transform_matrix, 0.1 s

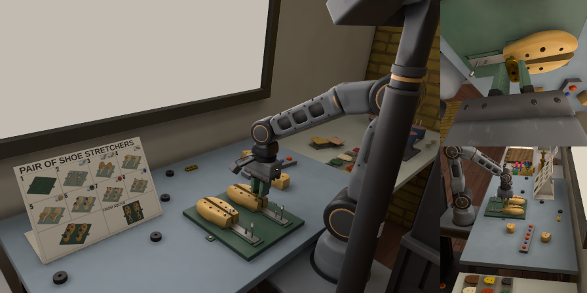R 315 74 80, 0 1 -100, 99 11 0, 20. Base. Camera -316 730 600, 72 -57 -40, -60 -80 5
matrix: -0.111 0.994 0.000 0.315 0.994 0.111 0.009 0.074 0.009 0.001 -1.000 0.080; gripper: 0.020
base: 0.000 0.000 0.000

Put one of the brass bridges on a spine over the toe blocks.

matrix: -0.111 0.994 0.000 0.315 0.994 0.111 0.009 0.074 0.009 0.001 -1.000 0.076; gripper: 0.009
